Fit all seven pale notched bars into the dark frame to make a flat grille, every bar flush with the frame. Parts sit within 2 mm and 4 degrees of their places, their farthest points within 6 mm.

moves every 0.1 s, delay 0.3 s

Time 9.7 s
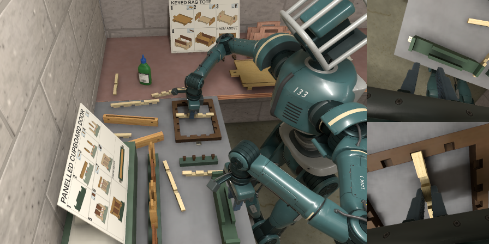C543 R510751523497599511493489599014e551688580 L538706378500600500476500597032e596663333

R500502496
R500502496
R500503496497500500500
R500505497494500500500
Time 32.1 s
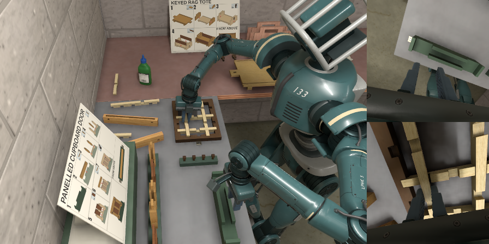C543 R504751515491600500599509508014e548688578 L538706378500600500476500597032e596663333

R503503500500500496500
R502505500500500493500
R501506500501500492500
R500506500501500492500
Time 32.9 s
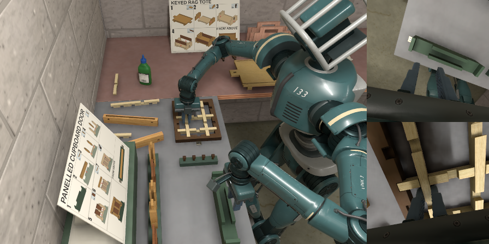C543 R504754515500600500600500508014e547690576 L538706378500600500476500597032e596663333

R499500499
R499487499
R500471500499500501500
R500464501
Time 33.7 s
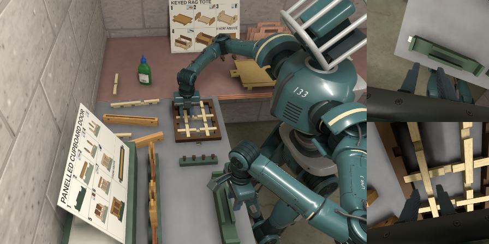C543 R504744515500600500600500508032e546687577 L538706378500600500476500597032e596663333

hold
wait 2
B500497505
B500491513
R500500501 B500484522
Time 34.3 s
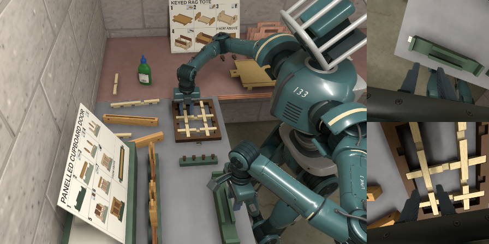C543 R504739515501600500600499508032e546685577 L538706378500600500476500597032e596663333

B500478531
B501473538
B501468544
B502465548
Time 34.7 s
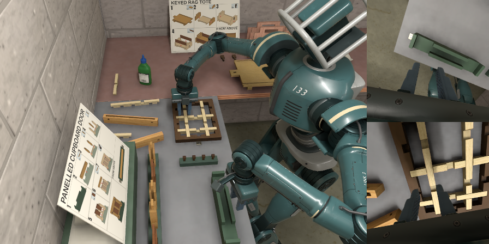C543 R502739514501600500599499511032e541685578 L540706378500600500472500596032e600663335

B502464551
B502464551
B502465550
B502468546
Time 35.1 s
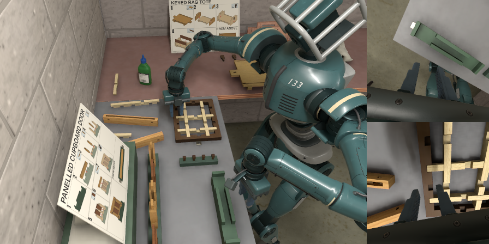C543 R492739512501600500597499525032e524685580 L548706383500600500459500591032e612663346

B501471541
B501476534
B501482526
B500488517
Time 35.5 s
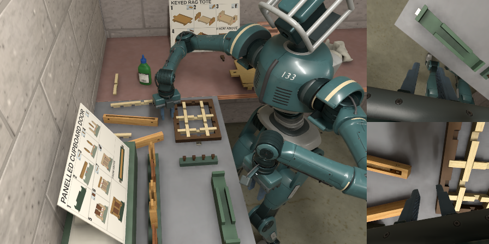C543 R482739507501600500592499538032e504685579 L556706387500600500447500585032e625663361

R500500499
hold
hold
hold
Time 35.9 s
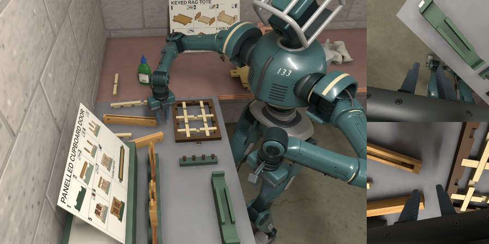C543 R477739504501600500590499544032e493685577 L559706390500600500441500581032e631663369

hold
hold
R493497508500501501500
R484495518500503501500
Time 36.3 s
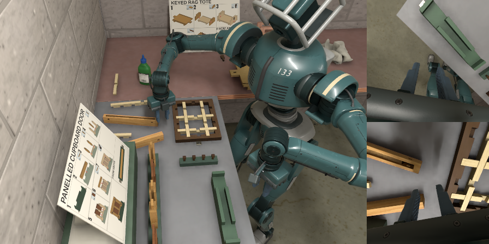C543 R477739504501600500590499544032e493685577 L560706390500600500441500581032e631663370

R474495531500505502500
R467498540500506502500
R462500545500506503500
R461501546499507503503
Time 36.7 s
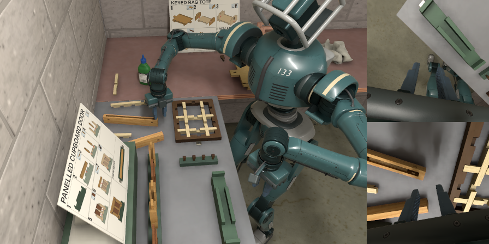C543 R473738509500600500591500542032e494683580 L560706390500600500441500581032e631663370

R460501547499507503500
R460502547500507503500
R460502547500507503500
R460502547499507503500
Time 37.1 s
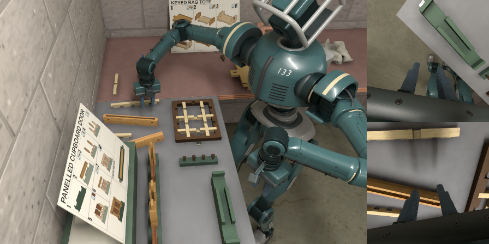C543 R457738528495600499594504533035e499676590 L560706390500600500441500581032e631663370

R460502547499507503500
R460504546499507503500
R460505546499507504500
R459505546499507504500
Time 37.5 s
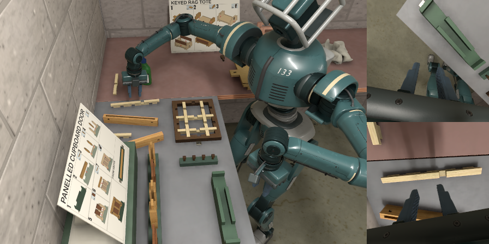C543 R443738545492600499597508525035e502671594 L560706390500600500441500581032e631663370

R460505546500507504500
R462506543500506503500
R469508534499505503500
R478509524499504502500e486508482
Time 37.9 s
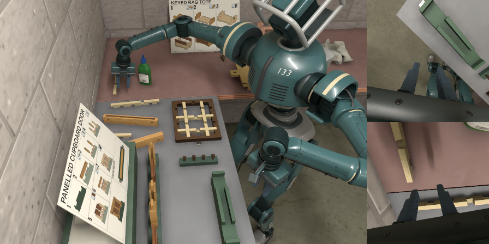C543 R424740567487599499598513513035e501673593 L560706390500600500441500581032e631663370

R488506512
hold
hold
hold
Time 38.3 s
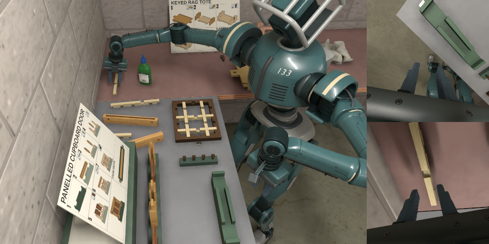C543 R413744581484599498599516506035e496678586 L560706390500600500441500581032e631663370

hold
hold
R500510502501500500500
R500521504
R500526503
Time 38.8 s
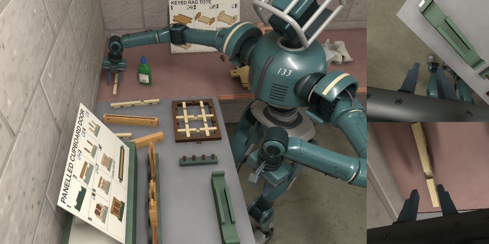C543 R412744581484599499598516506035e495678585 L560706390500600500441500581032e631663370

R500524501500500500465
R500515500
hold
hold
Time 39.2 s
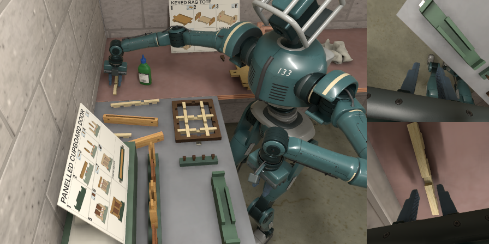C543 R412750582484599500598516506035e495681583 L560706390500600500441500581032e631663370

hold
hold
R500498500 L501499499
R501487499500499500500 L505496492500499500500
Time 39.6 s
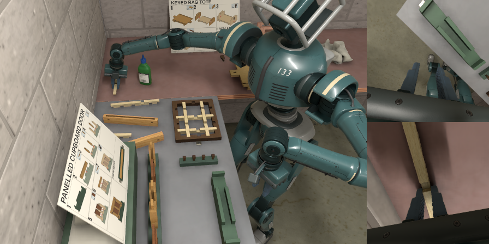C543 R412754582484599500598516506014e494683581 L560706390500600500441500581032e631663370

R505473497501497500500 L511492483500498500500
R516460490502492500500 L519492470500497500500
R528456482504486499500 L526495460500496500500
R540461473505478498500 L530498454500495500500
R548471467506473497500 L531499452500495499500
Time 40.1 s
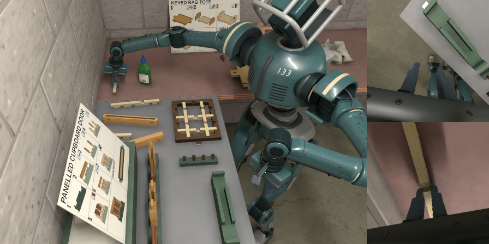C543 R413751582484599500598516507014e496680584 L561705388500600500440500580032e634662370

R553483463506470497500 L530501452500495499500
R555491462506469496500 L529504456500495499500
R556497461506469496500 L523507465500496500500
R556500461506468496500 L516508475499497500500
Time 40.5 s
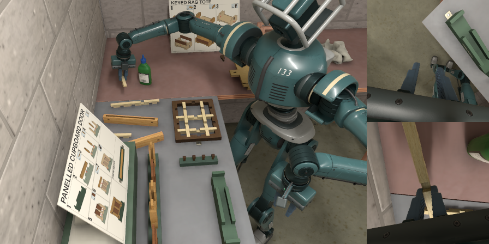C543 R427733571485599503592513536014e505667597 L573703369500600501435500576032e647663373

R555503461506468495500 L508506487
R555505462506468495500
R555507461505468495500
R554508461504468495500
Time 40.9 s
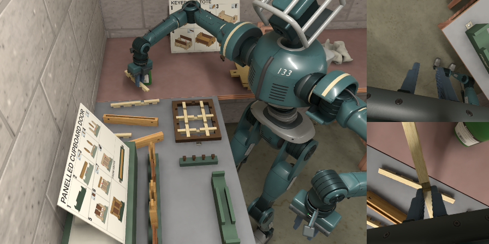C543 R450731555487599506568505573014e511658602 L583705353501600501431500572032e654663375

R553511462504469495500
R549515465505472495500
R538519473504478496500
R524520482502486498500
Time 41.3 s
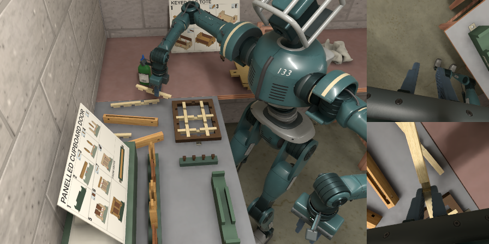C543 R470733541490599508534496594014e509661601 L584706352501600500430500572032e654663375

R512514491500493499500
hold
hold
hold
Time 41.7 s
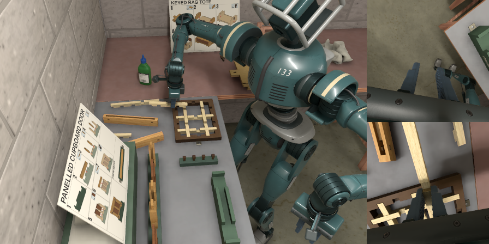C543 R489740528493599511496489599014e503673595 L584706352501600500430501572032e654663375

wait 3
R500500499 B500500499
R500500498500499500500 B500500497
R499500497e497500497 B500500496
R499500497 B500500496
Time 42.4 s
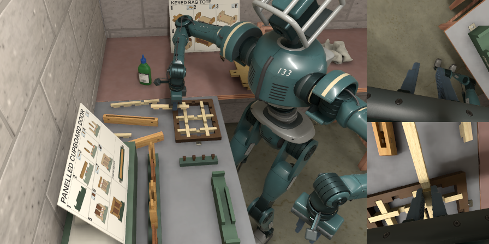C543 R490742527493599511494489599014e503674595 L584706353501600500430501572032e654663375

R499500496500499500500 B500500496
R500500495 B500499494
R499500494500498500500 B500499493
R499500493 B500499492
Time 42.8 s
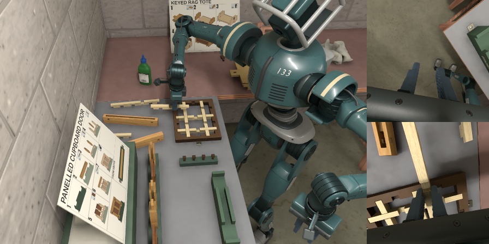C543 R490742527493599510494489599014e503674595 L583706353501600500431501573032e653663375

R498500493500498500500 B500500492
R498499492 B500500491
R498500492500498500500 B500499490
R499500490500498500500 B500499489
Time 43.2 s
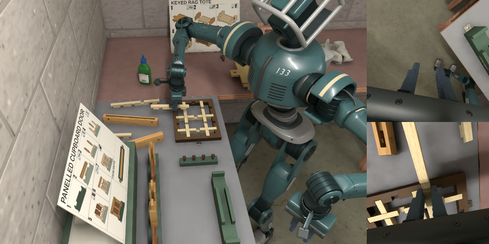C543 R490742527493599511493489599014e503676595 L580706353501600500432501574032e650663374

R499500490500497500500 B500499488
R499500489500497500500 B500499487
R498500489500497500500 B500499486
R498500489500497500500 B500499485
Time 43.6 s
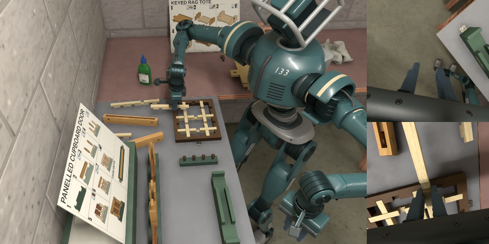C543 R490742527493599511493489599014e504679595 L575706354501600500435501576032e646663373

R498500488500497500500 B501499485
R498500486500497500500 B501498484
R498500486500497500500 B500498484
R497500486500497501500 B500498483
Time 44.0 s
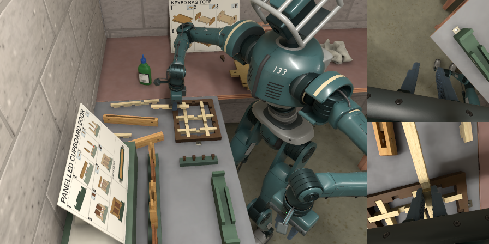C543 R490742527494599511493489599014e505683595 L569706356501600500438501578032e641663371

R498499485500496501500 B500499482
R498499484500496500500 B500499481
R498500484500496500500 B500499480
R498500483500496500500 B500498480
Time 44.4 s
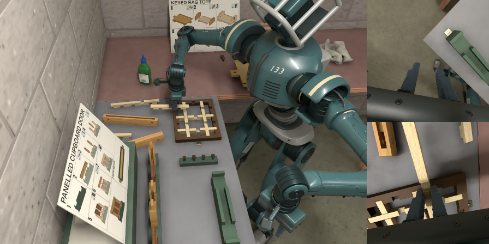C543 R490742527493599511494489599014e506687595 L562706358501600500441501581032e634663370

R497500483500496500500 B500498480
R497500482500496500500 B500498479
R497500482500496500500 B500498478
R498500482500495500500 B500498478
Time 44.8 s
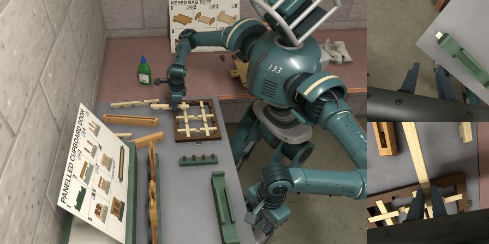C543 R490742527493599511493489599014e507691595 L553706361501600500446501584032e627663369

R497500481500495500500 B500498477
R497500480500495500500 B500498477
R497500480500496500500 B500498476
R497499480500496501500 B501498476
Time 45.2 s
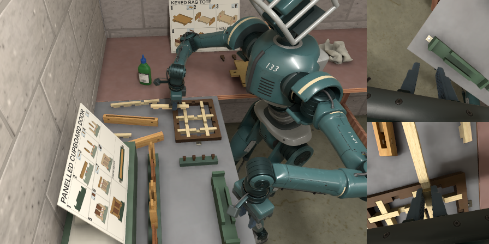C543 R490742527494599511493489599014e509694594 L544706364501600500452501587032e618663368

R497499480500495501500 B501498475
R497500480500495500500 B500498475
R497500480500495500500 B500498475
R498499479500495500500 B500498475
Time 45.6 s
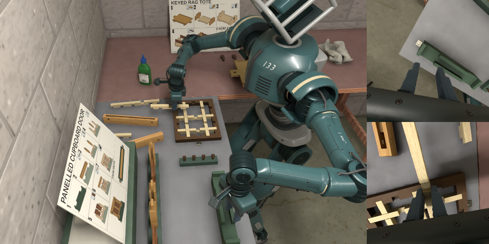C543 R490742527493599511494489599014e511697593 L535706369501600500458501591032e608663368

R497500478500495500500 B500498475
R497500478500495500500 B500498474
R497500478499495500500 B500498474
R497500478499494500500 B500498474
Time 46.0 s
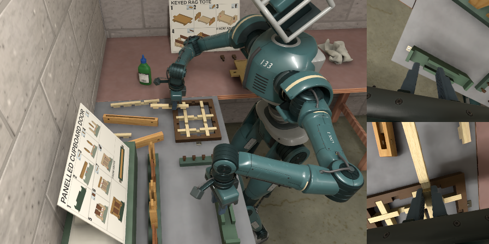C543 R490742527493599511494489599014e513699592 L525706375501600500464501593032e598663368

R497500478500494500500 B500498474
R497499478500495501500 B500498473
R497499478500495500500 B500497473
R497500479500495500500 B500497474
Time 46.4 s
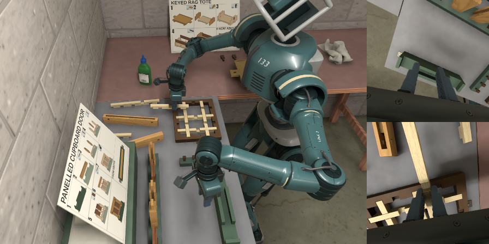C543 R490742527494599510493489599014e516700591 L515706382501600500472501596032e587663370

R497500478500495500500 B501498474
R497500478500495500500 B501498473
R497500477500494500500 B500498473
R497500478500494500500 B500498474
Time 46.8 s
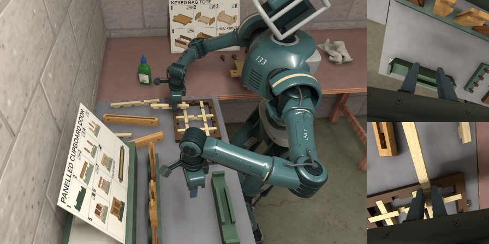C543 R490742527494599511493489599014e519700590 L505706390501600500479501598032e577663372

R497500479500495501500e492496483 B500498474
R497500479500495501500 B500498474
R497500479500495500500 B500498474
R498500478500495500500 B500498475
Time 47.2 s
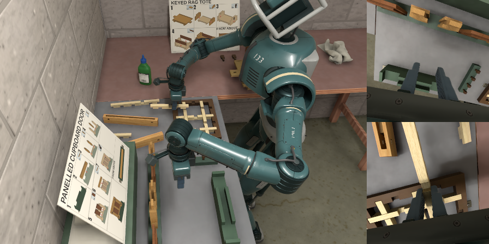C543 R490742527494599511493489599014e522700589 L496706398501600499487501599032e566663375

R497499478500495500500 B500498475
R497499479500495500500 B500498475
R497500480500495500500 B500498475
R497500480500495500500 B500498475
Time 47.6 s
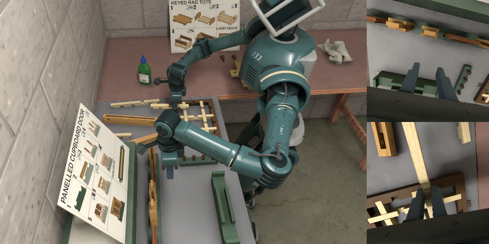C543 R490742527493599511494489599014e524699588 L489706407501600499494501600032e556663378

R497500480500495500500 B500498476
R497500480500495500500 B501498476
R497500481500495500500 B501498477
R497500482499496500500 B500498477
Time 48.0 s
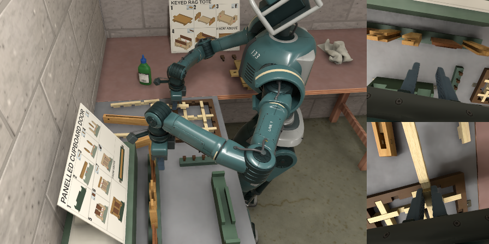C543 R490742527494599511493489599014e528698587 L482706416501600499501501600032e547663383

R497500482499496500500 B500498478
R498499481500496501500 B500498478
R497500482500496501500 B500498479
R498500483500496500500 B500498480
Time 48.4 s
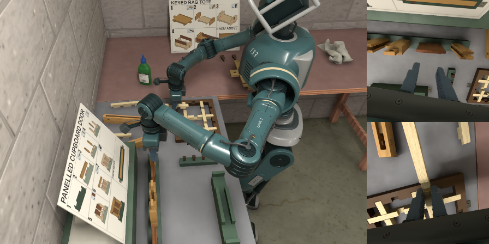C543 R490742527494599511494489599014e531698586 L475706425501600499508501600032e539663387

R498500484500496500500 B500498480
R498500484500496500500 B500498480
R498500484500496500500 B500499481
R498500485500496500500 B500499482
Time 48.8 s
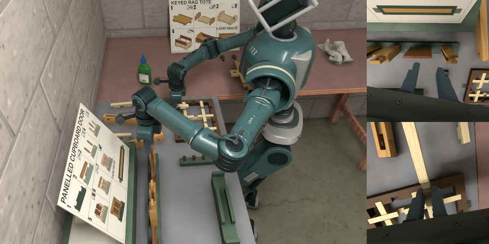C543 R490742527493599511494489599014e534697584 L471706433501600499514501599032e531663392

R498500485500496500500 B500499483
R498500486500497500500 B500498484
R498500487500497500500 B501498484
R498500488500497500500 B501499485
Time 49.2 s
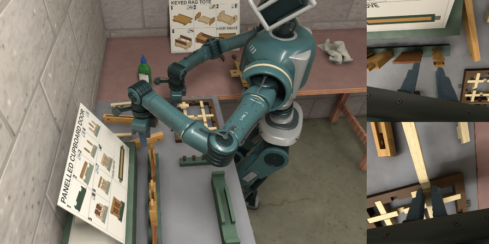C543 R490742527493599511494489599014e536696583 L467706441501600499520501598032e525663396

R498500488500497500500e496494491 B500499485
R498499489500497500500 B500499486
R498499490 B500499487
R499500490500498500500 B500499489
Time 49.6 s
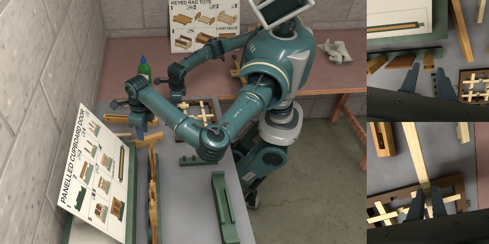C543 R490742528494599511494489599014e538695581 L464706448501600499524501597032e520663400

R498501490500498500500 B500499489
R499500491500497500500 B500499490
R499500493 B500499490
R499500493500498500500 B500499491
